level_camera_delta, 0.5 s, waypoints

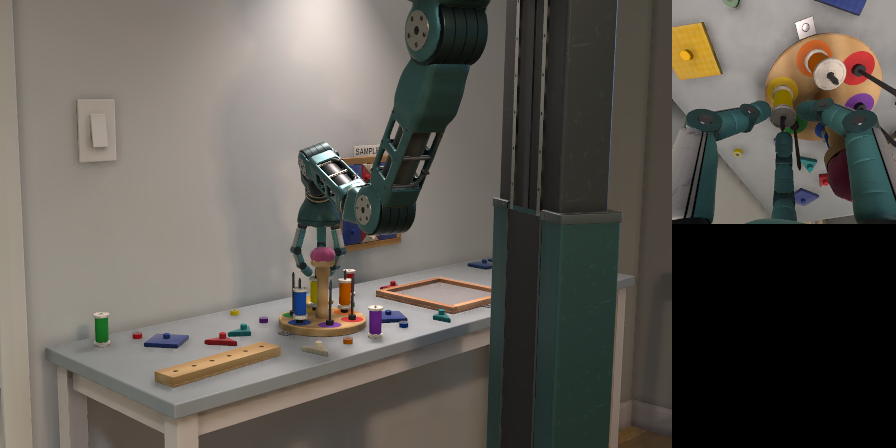R -34 374 1875, -1 100 -2, -7 -2 -100, 30, tips 0 -24 152, 20 12 152, -20 12 152. Base. Camera 481, 0 15 99, 100 -1 0

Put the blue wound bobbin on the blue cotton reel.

R598474490501538499499t500501501i500500500m500500500 B500500500
